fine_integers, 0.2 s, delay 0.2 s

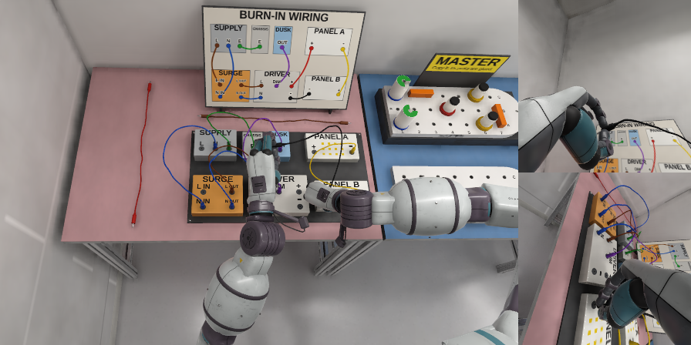R 552 -200 70, 18 -45 -87, 74 65 -18, 0, tips 21 45 152, 33 62 154, 9 70 154. L 662 -31 305, 80 -44 -41, -54 -22 -81, 0, tips 27 -44 133, 31 -69 135, 9 -56 79. Base. Camera 216 198 1201, 38 -18 -91, -28 -96 7
55222,-20045,6985,10664,25220,-5034,31,2059,4522,15228,3328,6224,15391,861,6962,15417,66195,-3086,30476,-16739,17243,-14859,0,2663,-4420,13327,3051,-6853,13460,870,-5604,7880,0,0,0

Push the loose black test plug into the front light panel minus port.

55188,-20013,8115,10663,25223,-5046,0,1903,5319,14969,3316,6254,15383,816,6220,15074,66079,-3082,30524,-16735,17241,-14860,0,2869,-5440,12917,3030,-5706,12700,872,-5612,7881,3,-3,0
